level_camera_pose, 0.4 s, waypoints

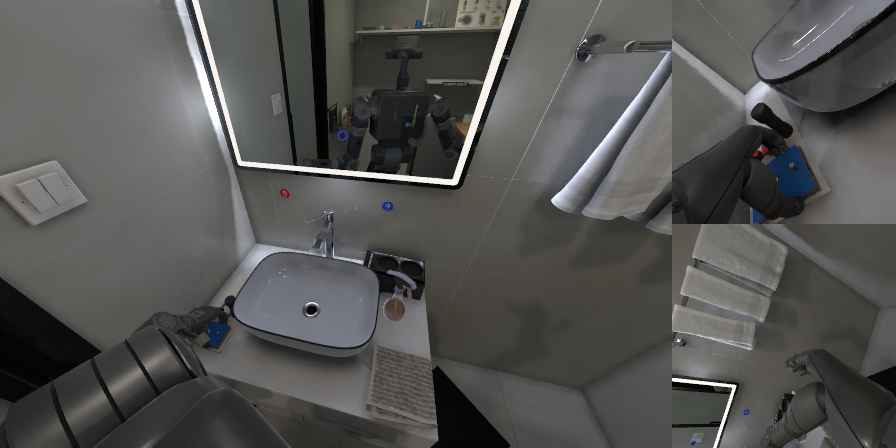R 521 313 20, -50 -9 86, 78 39 50, 96, tips 15 -12 123, 21 106 124, 4 106 125, -13 107 122, -28 104 102. L -396 709 373, -3 100 2, -22 1 -97, 63, tips 15 -5 124, 24 -83 125, 7 -83 125, -10 -43 56, -22 -42 51. Base. Head 35 36. Camera 1439, -1 60 80, 100 1 0
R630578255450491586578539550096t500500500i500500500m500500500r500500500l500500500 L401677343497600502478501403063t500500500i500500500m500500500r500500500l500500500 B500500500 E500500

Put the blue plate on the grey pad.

R630578255450491586578539549096 L401677343497600503478502403070t500504500i500496500m500496500l501501501 E499500
